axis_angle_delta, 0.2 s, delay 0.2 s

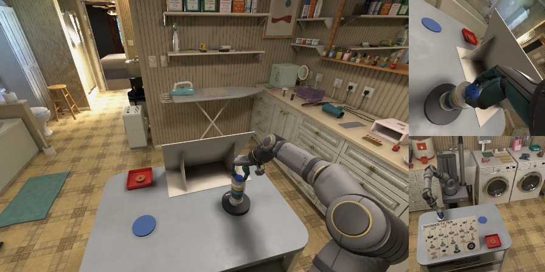R 526 -115 1021, -1 -1 -100, 77 63 -1, 24, tips 12 20 104, 18 57 106, 3 56 105. Base. Camera 27 137 1537, 84 -19 -51, -22 -98 0

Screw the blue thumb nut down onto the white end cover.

position: -0.1 0.1 -0.1; rotation: 0.01 -0.01 -1.00 56.9; gripper: 0.9; thumb: 0.3 2.1 -0.6; index: -0.1 -1.4 -0.4; middle: 0.0 -0.5 -0.2
base: 0.0 0.0 0.0
